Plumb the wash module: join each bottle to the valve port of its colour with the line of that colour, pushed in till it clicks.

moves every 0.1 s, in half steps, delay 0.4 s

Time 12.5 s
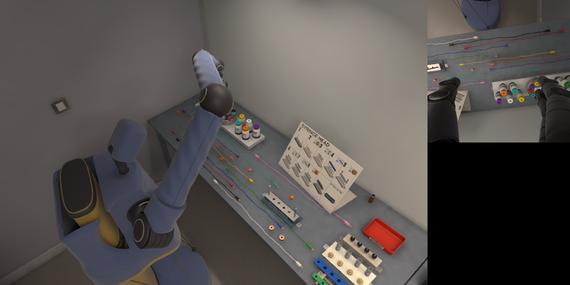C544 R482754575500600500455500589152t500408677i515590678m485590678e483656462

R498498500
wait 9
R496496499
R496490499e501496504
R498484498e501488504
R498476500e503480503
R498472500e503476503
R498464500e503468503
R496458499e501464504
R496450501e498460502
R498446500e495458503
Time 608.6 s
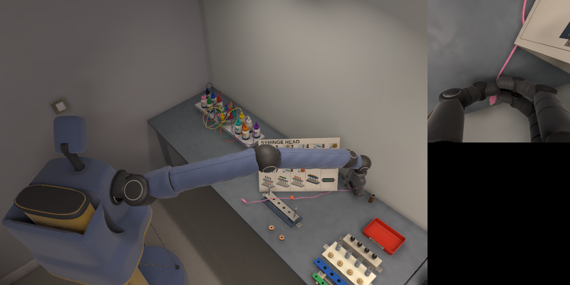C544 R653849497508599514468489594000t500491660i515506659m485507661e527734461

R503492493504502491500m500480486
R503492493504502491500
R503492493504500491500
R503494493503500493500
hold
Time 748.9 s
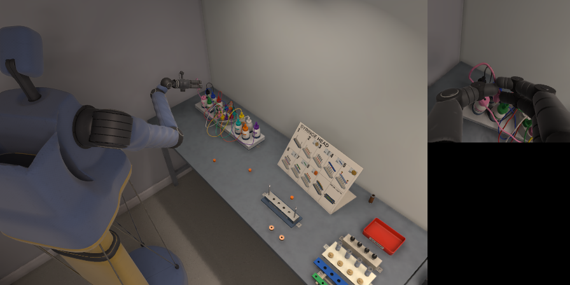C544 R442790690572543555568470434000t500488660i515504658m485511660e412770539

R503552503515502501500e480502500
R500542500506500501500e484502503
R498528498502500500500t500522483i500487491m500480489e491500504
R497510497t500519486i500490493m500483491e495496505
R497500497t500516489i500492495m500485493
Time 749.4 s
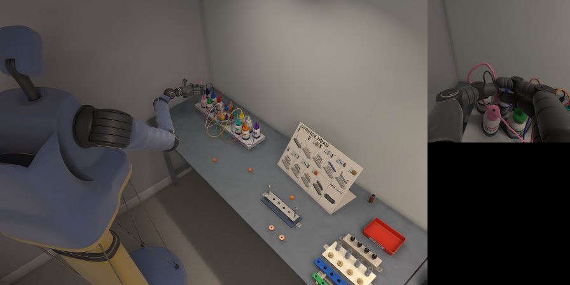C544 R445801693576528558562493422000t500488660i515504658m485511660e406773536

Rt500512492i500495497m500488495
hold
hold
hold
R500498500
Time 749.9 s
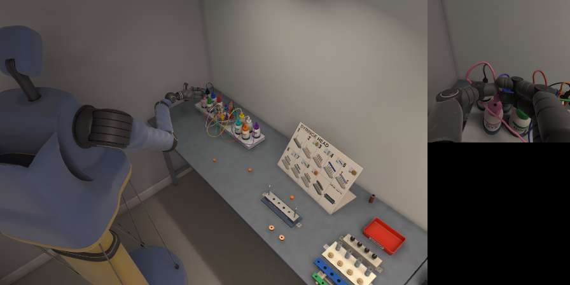C544 R445805693577527558562494422000t500488660i515504659m485511660e405773536

R500502502500500502500
R500504502
R500502500500500502500
R500502500
R500504500500500502500
R500504498
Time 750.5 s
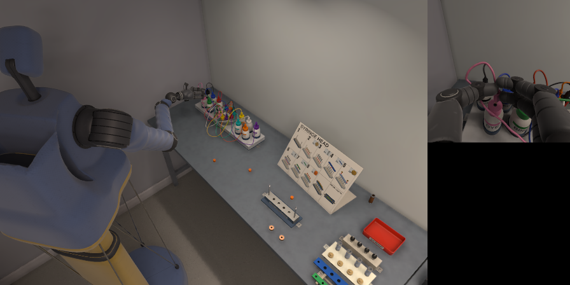C544 R446806694576528558562494422000t500488660i515504659m485511660e405773537

R498504498
R498504498
R498502498
R500504498
R500506498t500513491i500494496
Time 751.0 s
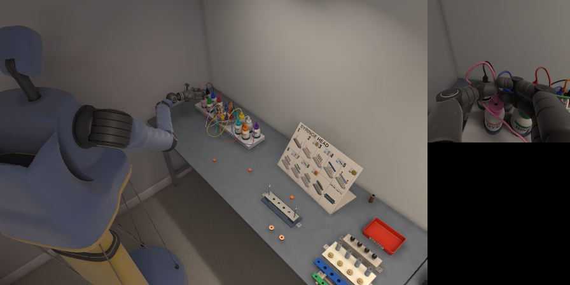C544 R446808694576529558562495422000t500488660i515504659m485511660e404773537

Rt500516489i500492495m500486493
R498496498t500518488i500491494m500484492
hold
hold
hold
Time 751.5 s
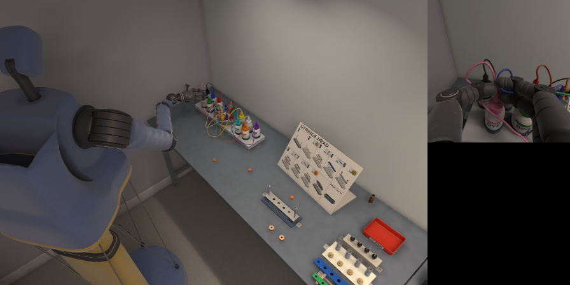C544 R446810694576529558562495422000t500488660i515504659m485512660e403773537

hold
hold
Rt500521484i500488492m500481490
R498498498t500519486i500489493m500483491
R498502498t500521485i500488492m500481491
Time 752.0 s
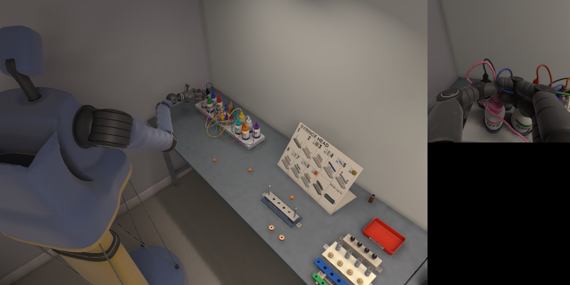C544 R446810694576529558562495422000t500488660i515504659m485511660e404773537

R498506498t500522482i500486490m500480489
R498510498t500523482m500479489
R498512498i500485490
R497516497
R497518497
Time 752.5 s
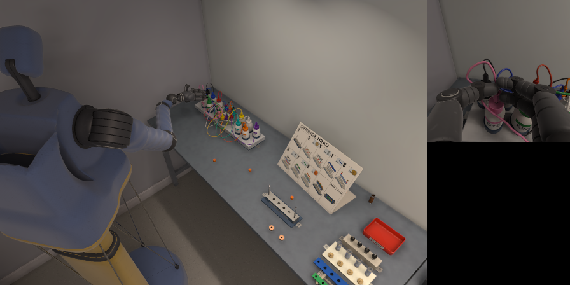C544 R446810694576529558562495422000t500488660i515504659m485511660e403773537

R500518498
hold
hold
R498504500i500486490
R496496501t500518487i500491494m500484492
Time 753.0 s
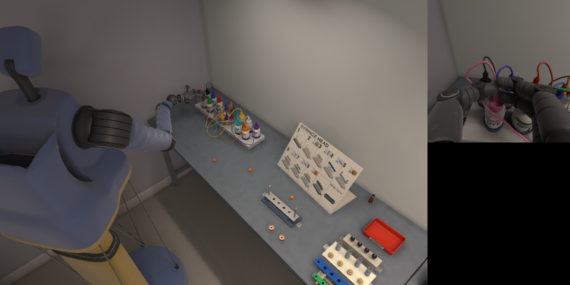C544 R446811694576529558562496422000t500488660i515504659m485511660e402772537

Rt500503495i500505499m500497497
Rt500493498i500514501m500506500
Rt500491499i500515502m500507501
R497494497t500491500i500512502m500507501
Rt500496500i500505501
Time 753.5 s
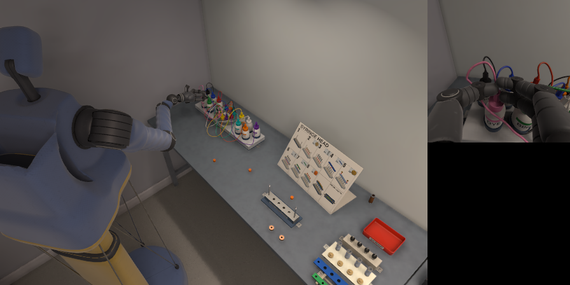C544 R446811694576529558562495422000t500488660i515504658m485512660e402773537

Rt500499500i500501500m500501500
Rt500501500m500499500
hold
hold
R492480491500498498500t500493500i500507500m500507500
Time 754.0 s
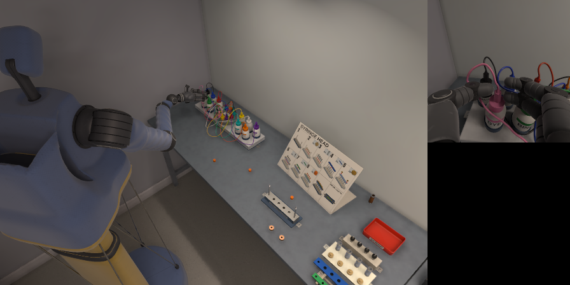C544 R446811694576529558562495422018t500479659i515519660m485519660e403773537

R488464482500496500500t500493500
R486452464500494510500e534528460
R485444450500492518500i500502500e542536446
R489454431496492529500e541542432
R494470415492492539500e533546423
R501484402489494543500e524544421
